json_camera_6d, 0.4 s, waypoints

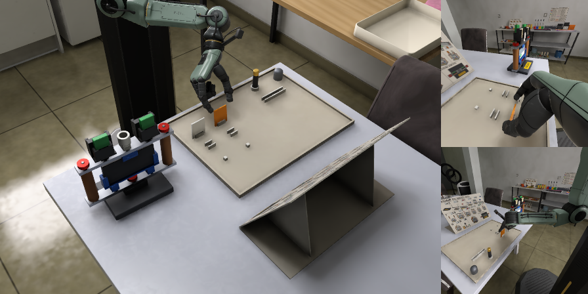R -4 -141 1437, 38 88 30, -76 48 -44, 38, tips 19 17 149, 19 95 150, 8 52 90, -13 48 80. Base. Camera 1778, 1 -70 -71
{"arm": {"position": [-0.004, -0.141, 1.437], "rotation": [0.527, 0.063, -0.848, -0.763, 0.475, -0.438], "gripper": 0.038, "thumb": [0.019, 0.017, 0.149], "index": [0.019, 0.095, 0.150], "middle": [0.008, 0.052, 0.090], "ring": [-0.013, 0.048, 0.080]}, "base": [0.000, 0.000, 0.000]}

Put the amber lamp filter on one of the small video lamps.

{"arm": {"position": [-0.004, -0.127, 1.452], "rotation": [0.524, 0.050, -0.851, -0.760, 0.478, -0.440], "gripper": 0.038, "thumb": [0.019, 0.017, 0.149], "index": [0.019, 0.095, 0.150], "middle": [0.008, 0.052, 0.089], "ring": [-0.013, 0.048, 0.079]}, "base": [0.000, 0.000, 0.000]}
